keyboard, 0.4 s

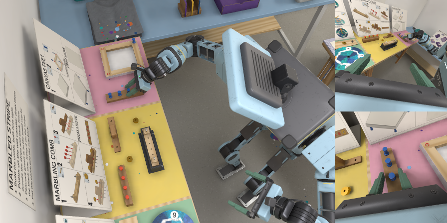R -186 1282 869, -72 68 -14, -19 -1 98, 37. L 246 1064 325, -73 41 55, 55 -13 82, 110. Base. Camera 1321, 0 86 51, 100 0 0

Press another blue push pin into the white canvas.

R> x37
